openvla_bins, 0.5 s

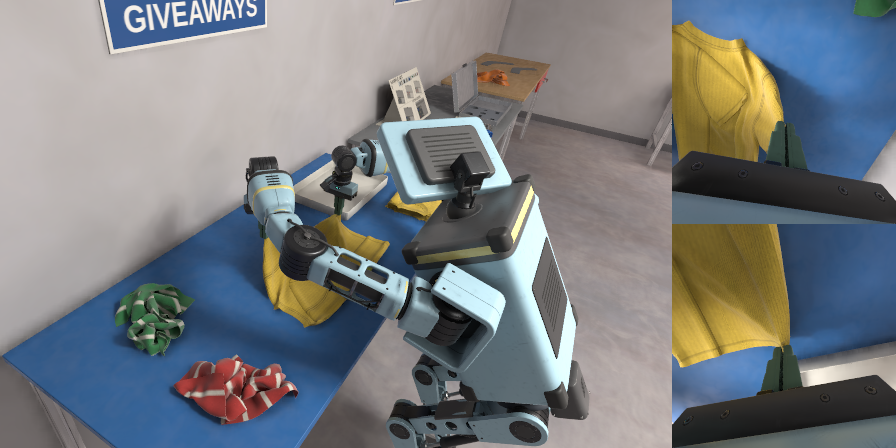R 9 -47 1547, -8 83 56, -87 -34 37, 2. L -210 28 1258, -8 83 55, -87 -33 38, 1. Base. Camera 1694, 8 -83 -56

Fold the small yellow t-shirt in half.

120 141 140 128 128 128 0 112 148 151 128 128 128 0 128 128 128
